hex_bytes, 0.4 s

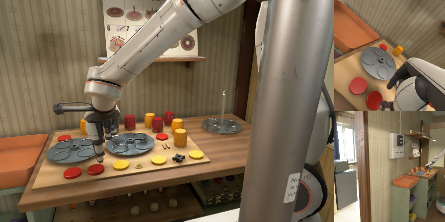R -223 372 664, 0 100 2, -40 -2 92, 20, tips 21 38 177, 22 96 178, 9 62 105, -14 57 94, -30 55 84. Base. Camera 443, 0 32 95, 100 -1 0

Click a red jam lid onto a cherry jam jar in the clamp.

87876F8247FC80081AD9B800800800800800800800800800800800800800800800800800800
